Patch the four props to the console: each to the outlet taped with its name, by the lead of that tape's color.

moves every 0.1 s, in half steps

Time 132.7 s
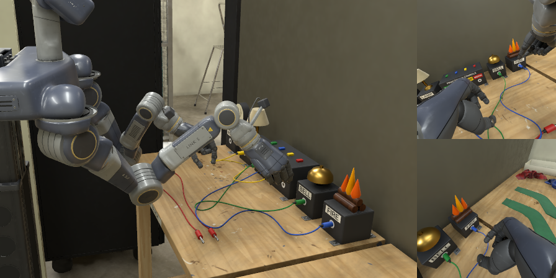C518 R552616532535583544567511427015t515526624i515568625m507543574r490540566l478539559e457624529 L501623564528591469408516464014t515474625i515432626m506457574r490460566l479461560e430639613

R479446446475478480500 L502568418484500513500
R478448444475478480500 L501568422484500513500
R478448444477480481500 L500566425485500510500
R480448444477480481500 L500560429485500510500
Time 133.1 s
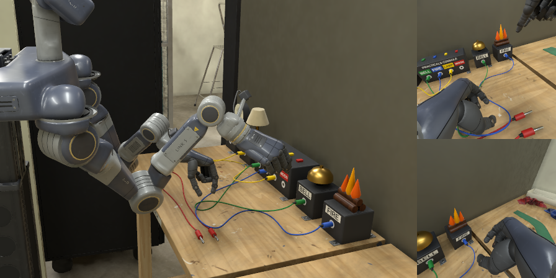C518 R548605519541584535578487439015t515526624i515568625m507543574r490540566l478539559e459627524 L501638547520589458407503463014t515474625i515432626m506457574r490460566l479461560e426643606

R479446446475478480500 L499546444488502509500
R479446446475478480500 L500530463493502505500
R479448446477478479500 L500514483496500501500
R477448447477478479500
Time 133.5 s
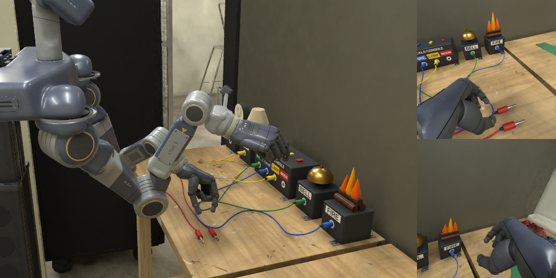C518 R544593507549583527583465457015t515526624i515568625m507543574r490540566l478539559e463628519 L501646538515587453407497463014t515474625i515432626m506457574r490460566l479461560e426644602

R476448445474480478500
R478446444474480478500
R479446446477478479500
R478448444477478479500
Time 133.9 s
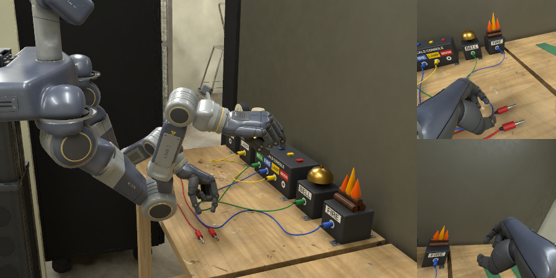C518 R540581495558579520581446478015t515526624i515568625m507543574r490540566l478539559e471626514 L501646538516587453407497463014t515474625i515432626m506457574r490460566l479461560e425644602

R478450444475478480500e548470470
R476448445476478482500
R477448447477480481500
R479454452477482481500
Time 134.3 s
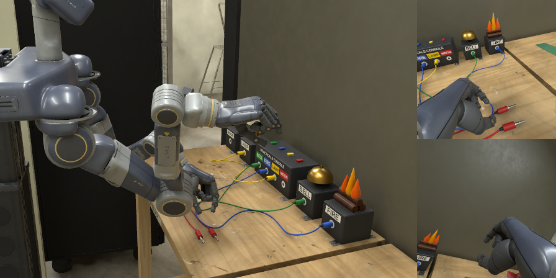C518 R535570483566573516574433502015t515526624i515568625m507543574r490540566l478539559e482618506 L501646538516587453407497463014t515474625i515432626m506457574r490460566l479461560e425644602

R484464461483484485500 L497500499
R490474474490488491500
R493488488494494496500
R495496498
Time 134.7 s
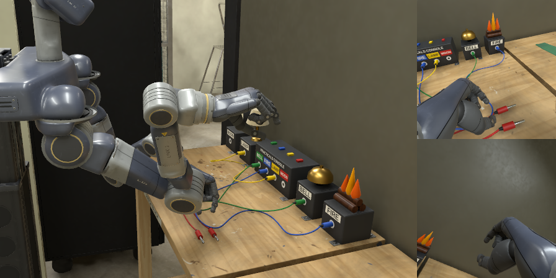C518 R533564477570569516568428515015t515526624i515568625m507543574r490540566l478539559e488613499 L501646538516587453407497463014t515474625i515432626m506457574r490460566l479461560e425644602

hold
L498498501
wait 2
R499500503
R498500505 L499500503
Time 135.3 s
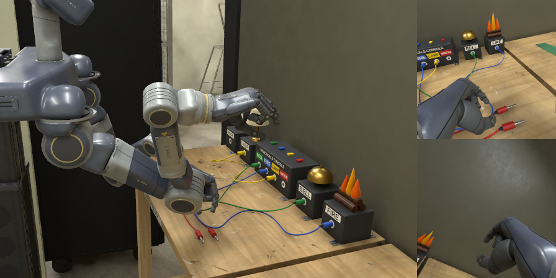C518 R533565477570569515568428515015t515526624i515568625m507543574r490540566l478539559e488613499 L501646538516587453407497463014t515474625i515432626m506457574r490460566l479461560e425644602

hold
hold
L498498501
hold
L501498491e515492505
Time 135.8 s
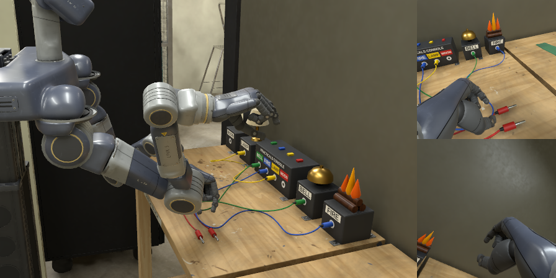C518 R533565478570569515568428515015t515526624i515568625m507543574r490540566l478539559e487613499 L501646538516587453407497463014t515474625i515432626m506457574r490460566l479461560e425644602

L510500472e536486503
L518510463
L516528465
L510542477
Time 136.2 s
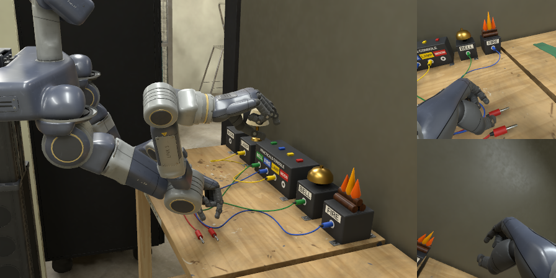C518 R533565478570569515568428515015t515526624i515568625m507543574r490540566l478539559e487613499 L504649531515587453407497463014t515474625i515432626m506457574r490460566l479461560e431642602

L502546488
L499542496
L498530501
L498518501
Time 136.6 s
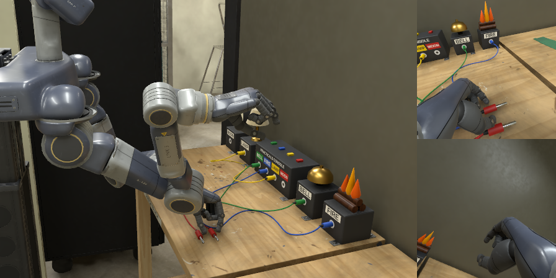C518 R533565478570569515568428515015t515526624i515568625m507543574r490540566l478539559e487613499 L505657530515587453407497463014t515474625i515432626m506457574r490460566l479461560e426645600

hold
hold
Lt500495500i500503500
Lt500493500i500505500
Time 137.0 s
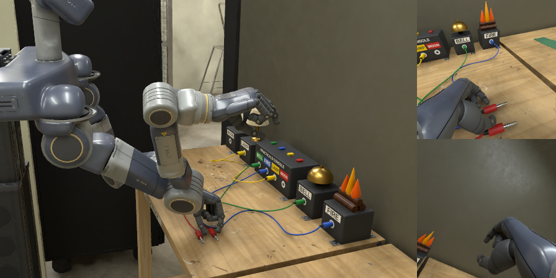C518 R533565478570569515568428515015t515526624i515568625m507543574r490540566l478539559e487613499 L505658530516587453407498463013t515473625i515433625m506457574r490460566l479461560e425645600

hold
Lt500494500i500506500
Lt500494500i500507500
Lt499494499i500507499
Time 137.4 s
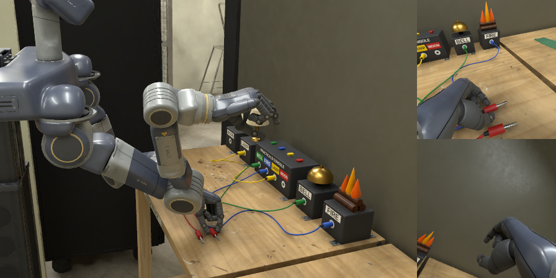C518 R533565478570569515568428515015t515526624i515568625m507543574r490540566l478539559e487613499 L505658530517587453407498463004t515466625i516437626m506457574r490460566l479461560e425645600

Lt500494499i501508499
Li501507498
Lt501490497i502513496m500500498r500500498l500500498
Lt501484494i502518493m500500497r500500497l501500497
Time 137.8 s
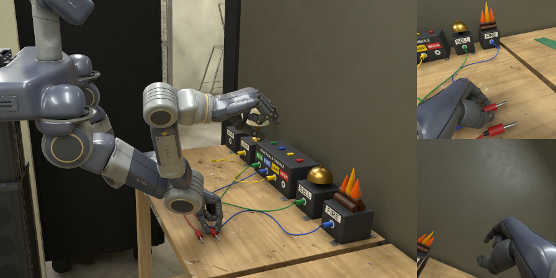C518 R533565478570569515568428515015t515526624i515568625m507543574r490540566l478539559e487613499 L505658530517587453407498463001t515464625i516439626m506457574r490460566l479461559e425645600

L495504498t502483493i503518493
L494494496m500500497r500500497l501499497
L493484492499502503500m500500497r500500497
L487468479500508500500t501486495i501515495m500500497l500500498e531486507
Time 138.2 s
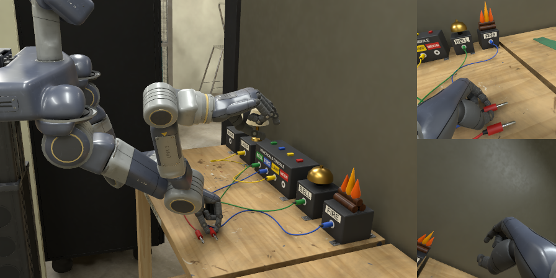C518 R533565478570569515568428515015t515526624i515568625m507543574r490540566l478539559e487613499 L505656529515587453407497464000t515463624i517440626m507457570r490460562l479460555e427644600

L479460468500512500500t501491497i500510497m500500497r500500497l500500498
L486456475500504500500t501492498i500508498m500500497l500500498
L501456497500490500500m500500497r500499497l500499498
L518466523500476500500m500500497
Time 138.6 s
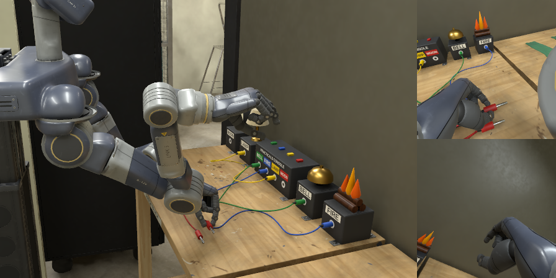C518 R533565477570569515568428515015t515526624i515568625m507543574r490540566l478539559e487613499 L503648525515587453407497465001t515464625i515439626m507456567r490460559l479460553e435641599

L527478541500468500500m500499498l500499499
L533482549500466500500r499498499
L533482549500466500500
L533484549500466500500e524486501
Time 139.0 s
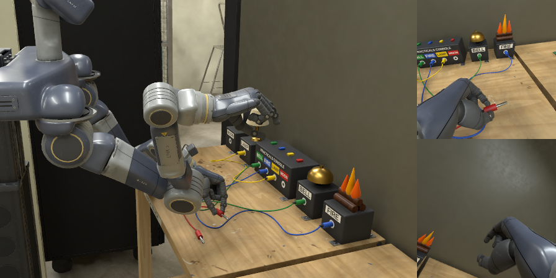C518 R533565478570569515568428515015t515526624i515568625m507543574r490540566l478539559e487613499 L510643535526587458418496443002t515464625i515439626m507456565r490458557l478459552e439639598

L530484548500466500500
L530484548500466500500
L529486546500466500500
L527492545498466501500
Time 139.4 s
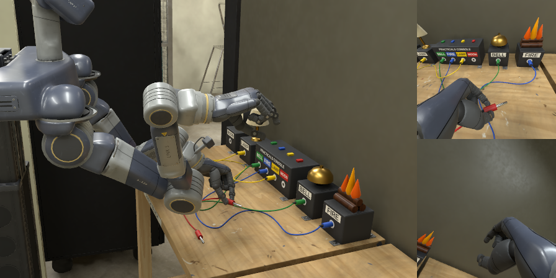C518 R533565478570569515568428515015t515526624i515568625m507543574r490540566l478539559e487613499 L518640545536587465435496424002t515464625i515439626m507456565r490458557l478459552e444636598

L524494544497466499500
L521498543497466499500
L519500542496466501500
L518502540494466502500
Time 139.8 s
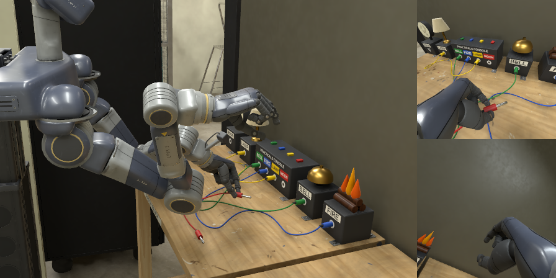C518 R533565478570569515568428515015t515526624i515568625m507543574r490540566l478539559e487613499 L523640555543586473457493410002t515464625i515439626m507456565r490458557l478459552e447634596

L518504540496466500500e516488498
L519504542496466500500
L517502543494466500500
L518502540494466500500
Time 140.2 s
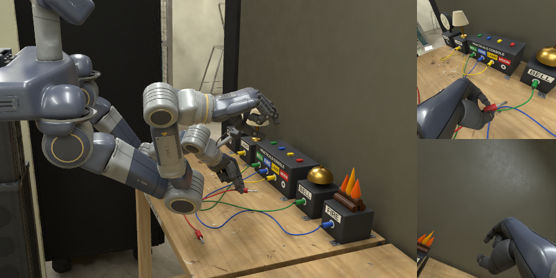C518 R533565478570569515568428515015t515526624i515568625m507543574r490540566l478539559e487613499 L528641564549585481482489402002t515464625i515439626m507456565r490458557l478459552e450632595

L518502540496466501500
L518502540496468501500
L518502540494468500500
L518502540494466500500
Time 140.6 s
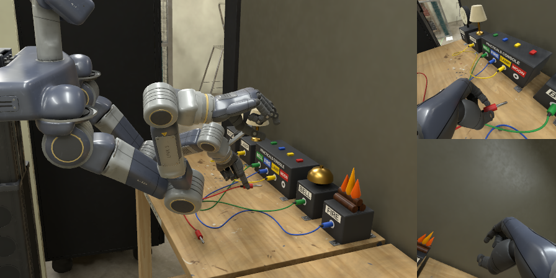C518 R533565477570569515568428515015t515526624i515568625m507543574r490540566l478539559e487613499 L533642573551585491506485401002t515464625i515439626m507456565r490458557l478459552e453630593

L521502541494466500500
L523506542496468501500
L527512541496470501500
L536520537496476500500
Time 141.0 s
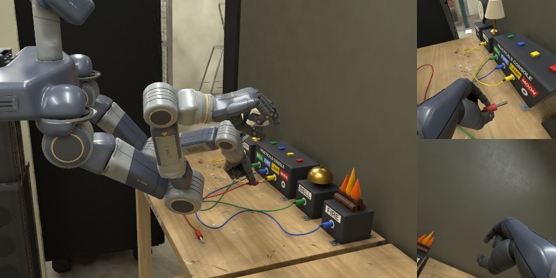C518 R533565478570569515568428515015t515526624i515568625m507543574r490540566l478539559e487613499 L539644583552586500531482407002t515464625i515439626m507456565r490458557l478459552e458625591

L540526531497486499500
L537528522500494500500t502491497i502510497
L532524515500498500500t502489496i502511496m500500499
L518514508t502488496i502513496r500499499l500499499
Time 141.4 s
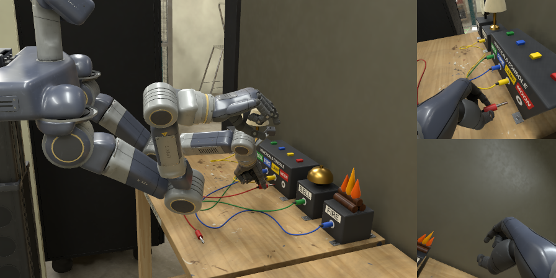C518 R533565478570569515568428515015t515526624i515568625m507543574r490540566l478539559e487613499 L547650588551586503537481409001t516464624i516439626m507455565r490458557l478459552e462621590

Lt502486495i502514495m500500498
Lt502488496i502512496
Lt501492498i501508498
hold
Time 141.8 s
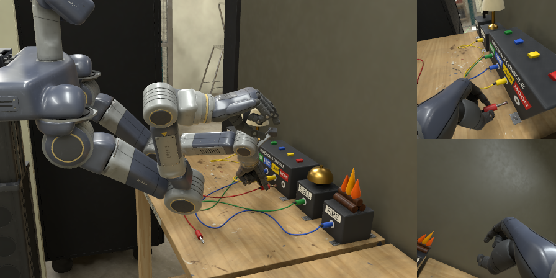C518 R533565478570569515568428515015t515526624i515568625m507543574r490540566l478539559e487613499 L548650588551586503537481409001t516464624i516440626m507455563r490457556l478458551e462621589

L508498503499502498500m500500501e507490506
L520496507501506497500r500501501l501501501
L521496509
L516498507
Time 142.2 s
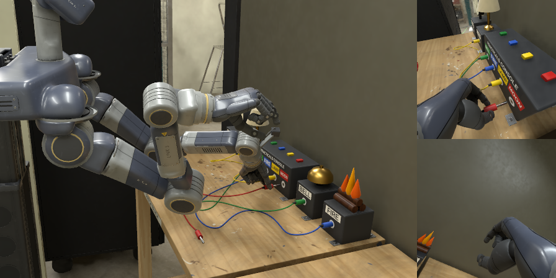C518 R533565478570569515568428515015t515526624i515568625m507543574r490540566l478539559e487613499 L552650589552585502535481408002t516464625i515439626m507456564r490458557l478459552e463619590

L513498506499502498500
L513498506
L511498506
L510498504
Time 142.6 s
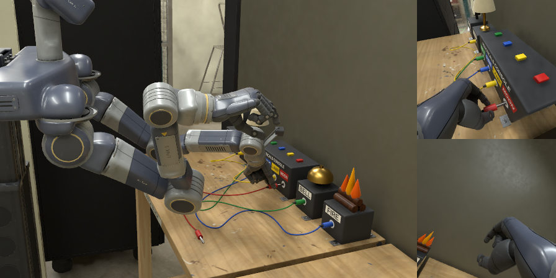C518 R533565478570569515568428515015t515526624i515568625m507543574r490540566l478539559e487613499 L555650590553585501534481408002t515464625i515439626m507456564r490458557l479459552e465616590

L506498504
hold
Lt502490497i502511497
Lt502492498i502509497r500499499l500499499
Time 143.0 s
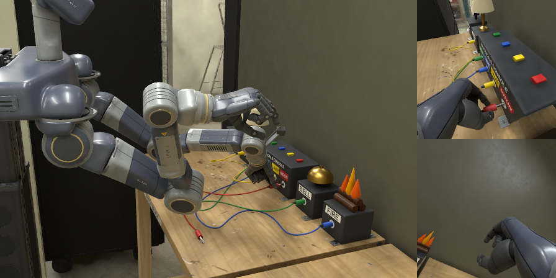C518 R533565477570569515568428515015t515526624i515568625m507543574r490540566l478539559e487613499 L556650591553585501534481408001t515464625i515439626m507456564r490458557l479459552e466616589

Lt502491497i502510497
Lt502486495i502515495
L501498502t503481493i503519493
L503498501t503479492i503522492m500500499
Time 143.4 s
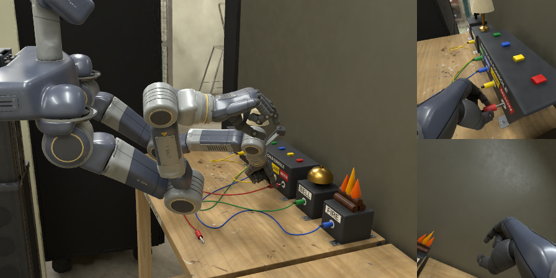C518 R533565478570569515568428515015t515526624i515568625m507543574r490540566l478539559e487613499 L556650591553585501534481408001t515463624i516440626m507455564r490457557l478458551e466615589

L505498502t503482494i503519493r500500499
L506498504500500500500t504479492i504521491
L508498503t505477491i505524490
L508498503t505474489i505526489
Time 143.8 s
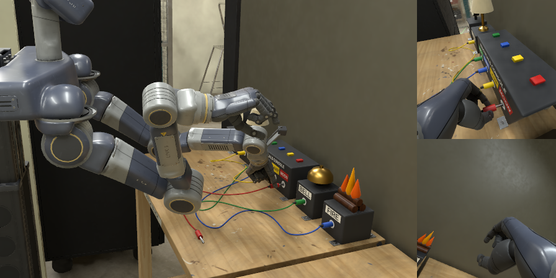C518 R533565477570569515568428515015t515526624i515568625m507543574r490540566l478539559e487613499 L557650591552585502534481408000t514463624i515440626m507455563r490457556l478458551e467614589

L509498505t506473488i505527488
L508498503m500499500
L508498503
hold
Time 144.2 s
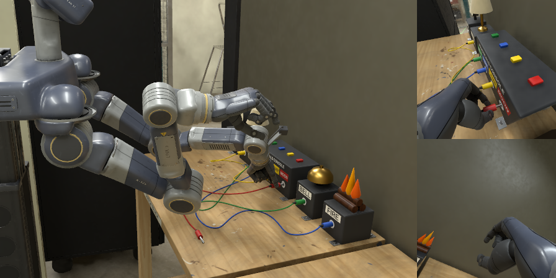C518 R533565477570569515568428515015t515526624i515568625m507543574r490540566l478539559e487613499 L558650592552585501534481408000t515463624i516440626m507455563r490457556l478458551e467613589

hold
hold
Lt503484494i502517494
L500498500t500497499i500503499
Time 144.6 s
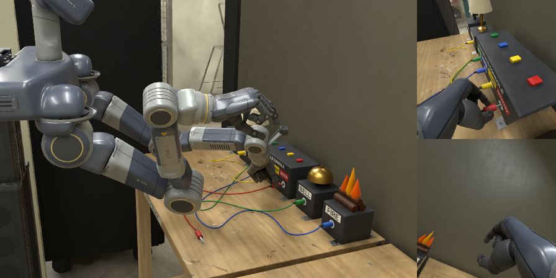C518 R533565477570569515568428515015t515526624i515568625m507543574r490540566l478539559e487613499 L558650592552585501534481408001t515463624i515440626m507455563r490457556l478458551e467613589

L498500501t500501500i500499500
L496502500t500502500i500498500
L488502496t500503500i500497500
L478504494t500506500i500496500m500501502r500501501l500501501
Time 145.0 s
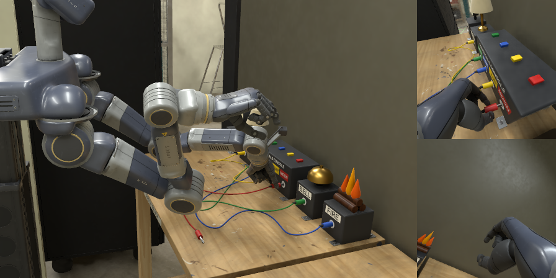C518 R533565478570569515568428515015t515526624i515568625m507543574r490540566l478539559e487613499 L557650591553585501534481408006t514466624i516437626m507455563r490457556l478458551e466614589

L473504491m500499504r500501502l500500503
L476502493i500499500m500500505r500502506l501502505
Lt501501500m499501508r500501504l500501503
L496500500i500502499r500503504l501502505
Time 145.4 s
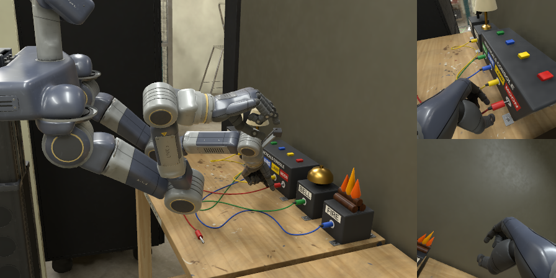C518 R533565478570569515568428515015t515526624i515568625m507543574r490540566l478539559e487613499 L553651590553585501534481408010t515471624i516435626m506456570r490459561l478460555e464618590

Lm500501503r500502503
Lm500500502r500501503l501501503
L496498501t500496500i500504500m500500502r500499504l500500502
Lt500495500
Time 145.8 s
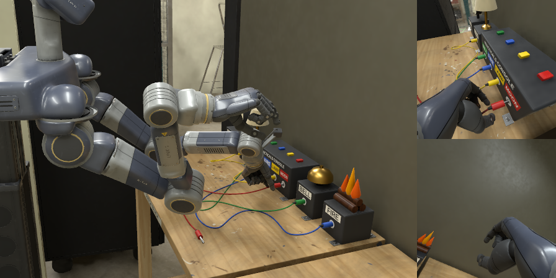C518 R533565478570569515568428515015t515526624i515568625m507543574r490540566l478539559e487613499 L553651590553585501534481408007t515469624i516437625m506456573r490460565l479461559e464618590

Lt500495500i500504500
Lt500495500i500505500m500500501
Lt500496500
Lt500496500i501505500
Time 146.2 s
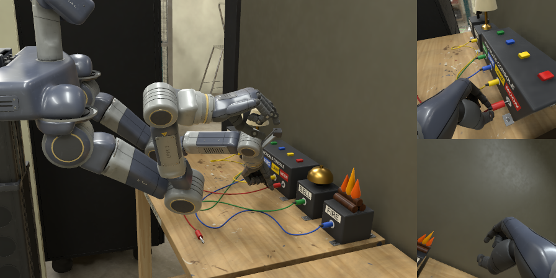C518 R533565478570569515568428515015t515526624i515568625m507543574r490540566l478539559e487613499 L553651590553585501534481408000t515463624i516443626m506456574r490460566l478461560e464618590

Lt500495500i501505500
Lt500495500i500502500
Lt500495498i500505498r500500499
Lt501489496i502512496m500500497r500500497l501500498
Lt501484494i503518494
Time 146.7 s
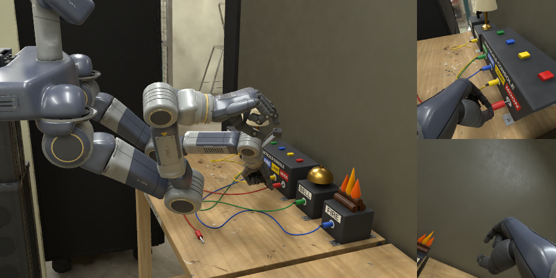C518 R533565477570569515568428515015t515526624i515568625m507543574r490540566l478539559e487613499 L553651590553585501534481408000t515461624i516444626m506456574r490460565l479461559e464618590

Lt501484494m500500497r500500497l501500497
Lm500500497r500500497
L503498503m500500497r500500497l501500497
L509496505m500500497r500500497
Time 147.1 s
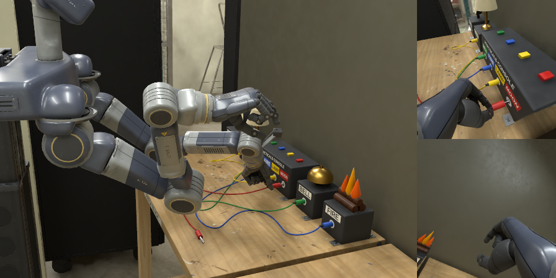C518 R533565478570569515568428515015t515526624i515568625m507543574r490540566l478539559e487613499 L553651590552585501534481408000t515461624i516445626m506456570r490460562l479461556e464618590

L513496506m500500497r500500497l500500498
L516496507m500500497l500500498
L521496509m500500497r500499497l500500498
L523496510
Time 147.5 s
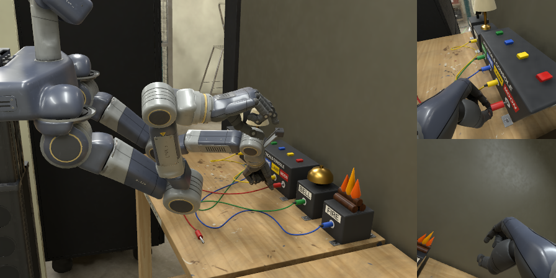C518 R533564477570569515568428515015t515526624i515568625m507543574r490540566l478539559e487613499 L554651590551586502535481408000t513460624i516445626m506456566r491460559l479461553e465616589

L526496511m500500497l500499498
L530496512
Lm500499498r499499499
hold
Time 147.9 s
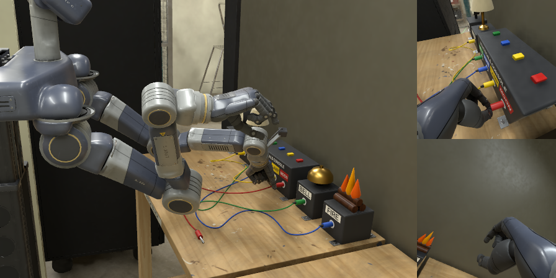C518 R533565477570569515568428515015t515526624i515568625m507543574r490540566l478539559e487613500 L557651591551586502535481408000t513460624i516444626m506456563r490459557l479460552e467614588

hold
Li503517493r500498499l500499499
hold
L501496504
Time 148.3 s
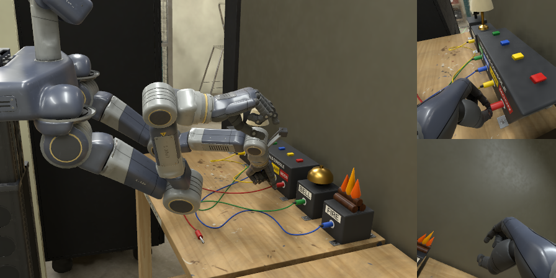C518 R533565477570569515568428515015t515526624i515568625m507543574r490540566l478539559e487613500 L557651591551586502535481408000t513460624i516444626m506455563r490458556l478459551e467614588

L494496500
L494498500
hold
Lt502486495i503515494
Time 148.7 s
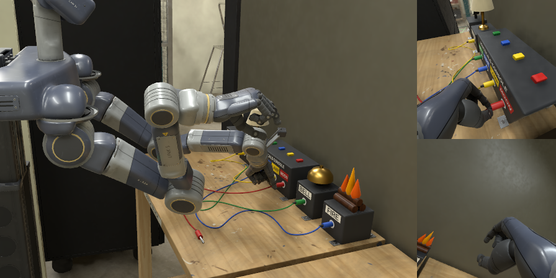C518 R534565478570570515568428515015t515526624i515568625m507543574r490540566l478539559e487613499 L556651591552585501534481408000t514460624i516445626m506455563r490457556l478459551e466616589

Lt502488496i502514495
Lt502490497i502511496
L496496500t501496499i501506498m500500502r500501502l500501501
L494496500t501506500i500496499m500501507r500501503l501501503
